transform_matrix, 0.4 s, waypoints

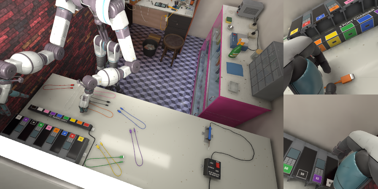R 861 -9 246, 0 0 -100, 100 0 0, 119, tips 21 -14 152, 30 130 154, 6 130 155. L 611 272 26, 2 -9 -100, -97 -26 0, 14, tips 24 -33 134, 26 -80 135, 9 -54 93. Base. Camera 854 858 1102, -46 -20 -86, -47 88 5
right matrix: 0.000 1.000 0.001 0.861 1.000 0.000 0.000 -0.009 0.000 0.001 -1.000 0.246; gripper: 0.119; thumb: 0.021 -0.014 0.152; index: 0.030 0.130 0.154; middle: 0.006 0.130 0.155
left matrix: 0.256 -0.966 0.022 0.611 -0.962 -0.257 -0.090 0.272 0.092 0.002 -0.996 0.026; gripper: 0.014; thumb: 0.024 -0.033 0.134; index: 0.026 -0.080 0.135; middle: 0.009 -0.054 0.093
base: 0.000 0.000 0.000

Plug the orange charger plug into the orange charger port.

right matrix: 0.000 1.000 0.000 0.860 1.000 0.000 0.000 -0.009 0.000 0.000 -1.000 0.245
left matrix: 0.256 -0.966 0.020 0.609 -0.962 -0.257 -0.090 0.283 0.092 0.003 -0.996 0.037; gripper: 0.010; thumb: 0.024 -0.037 0.133
